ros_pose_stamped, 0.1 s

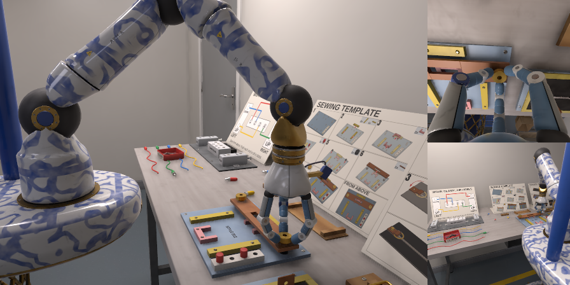R 482 -214 48, 0 0 -100, -45 -89 0, 24, tips 0 -19 146, 20 8 147, -16 11 146. Base. Camera 177 -697 360, 31 93 -22, 95 -32 0
pose: {position: {x: 0.4822, y: -0.2143, z: 0.0481}, orientation: {x: 0.973, y: -0.231, z: -0.001, w: 0.001}}
gripper: {position: 0.0242}
thumb: {thumb_x: 0.0000, thumb_y: -0.0193, thumb_z: 0.1464}
index: {index_x: 0.0202, index_y: 0.0081, index_z: 0.1466}
middle: {middle_x: -0.0158, middle_y: 0.0112, middle_z: 0.1458}
base: {forward: 0.0000, left: 0.0000, turn_left: 0.000}

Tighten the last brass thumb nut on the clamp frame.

pose: {position: {x: 0.4822, y: -0.2143, z: 0.0476}, orientation: {x: 0.972, y: -0.235, z: -0.001, w: 0.001}}
gripper: {position: 0.0266}
thumb: {thumb_x: 0.0000, thumb_y: -0.0212, thumb_z: 0.1463}
index: {index_x: 0.0203, index_y: 0.0099, index_z: 0.1463}
middle: {middle_x: -0.0173, middle_y: 0.0117, middle_z: 0.1458}
